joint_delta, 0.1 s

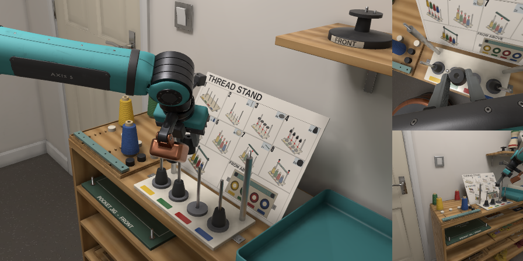R joints 56 -6 104 31 72 104, 477 -418 206, 51 12 -85, 22 -98 -1, 30. Camera -222 -841 648, 77 44 -46, 52 -86 4

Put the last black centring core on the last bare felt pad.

R502486524458390672494
